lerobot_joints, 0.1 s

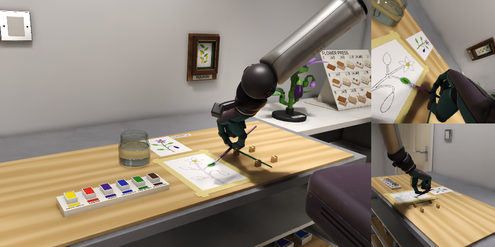R joints 18 47 56 120 67 -50 -91, 496 166 45, 11 -26 -96, 94 34 2, 0, tips 17 37 106, 19 53 109, 7 44 65, -10 42 58, -21 40 53. Torso joints 697. Base. Camera -306 469 359, 94 -20 -28, -19 -98 4
{"j1.pos": 17.6, "j2.pos": 47.1, "j3.pos": 55.9, "j4.pos": 119.6, "j5.pos": 66.7, "j6.pos": -49.7, "j7.pos": -91.1, "grip.pos": 0, "thumb_x.pos": 17.5, "thumb_y.pos": 36.9, "thumb_z.pos": 106.4, "index_x.pos": 19.3, "index_y.pos": 52.5, "index_z.pos": 108.5, "middle_x.pos": 6.5, "middle_y.pos": 44.2, "middle_z.pos": 64.6, "ring_x.pos": -10.4, "ring_y.pos": 42.4, "ring_z.pos": 57.7, "little_x.pos": -21.0, "little_y.pos": 39.9, "little_z.pos": 53.2, "t1.pos": 696.5, "forward.pos": 0.0, "left.pos": 0.0, "turn_left.pos": 0.0}

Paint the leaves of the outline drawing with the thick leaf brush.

{"j1.pos": 19.1, "j2.pos": 46.9, "j3.pos": 55.4, "j4.pos": 119.3, "j5.pos": 66.4, "j6.pos": -48.2, "j7.pos": -92.2, "grip.pos": 1, "thumb_x.pos": 17.7, "thumb_y.pos": 40.3, "thumb_z.pos": 105.0, "index_x.pos": 20.0, "index_y.pos": 48.5, "index_z.pos": 106.2, "middle_x.pos": 6.5, "middle_y.pos": 44.4, "middle_z.pos": 65.3, "ring_x.pos": -10.6, "ring_y.pos": 42.6, "ring_z.pos": 57.2, "little_x.pos": -20.3, "little_y.pos": 39.9, "little_z.pos": 53.6, "t1.pos": 696.5, "forward.pos": -0.2, "left.pos": -0.1, "turn_left.pos": 0.0}
